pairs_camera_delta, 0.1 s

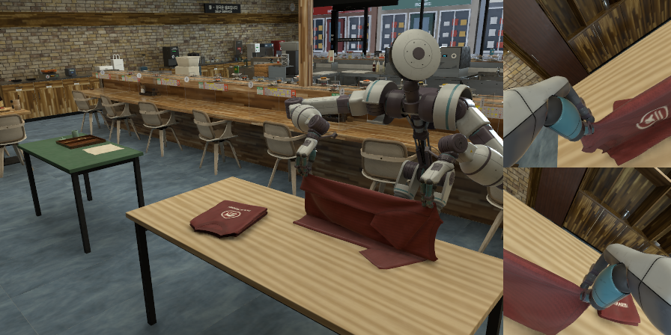R 263 26 2070, -2 97 25, -71 16 -68, 0, tips 22 47 153, 29 64 155, 4 58 153. L 693 138 1667, -2 97 25, 72 -16 67, 0, tips 21 -46 154, 30 -64 155, 6 -62 154. Base. Camera 909, -4 -95 -30

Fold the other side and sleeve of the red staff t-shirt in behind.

R: position x=+7 y=-9 z=+5 grip=+1 thumb thumb_x=+5 thumb_y=+37 thumb_z=-17 index index_x=+0 index_y=-24 index_z=-12 middle middle_x=+3 middle_y=-10 middle_z=-6 | L: position x=+7 y=-9 z=+5 rotation rx=+0.2 ry=-0.2 rz=-0.2 grip=+1 thumb thumb_x=+5 thumb_y=-40 thumb_z=-19 index index_x=-2 index_y=+26 index_z=-13 middle middle_x=+1 middle_y=+10 middle_z=-6 | base forward=+0 left=+0 turn_left=+0.0
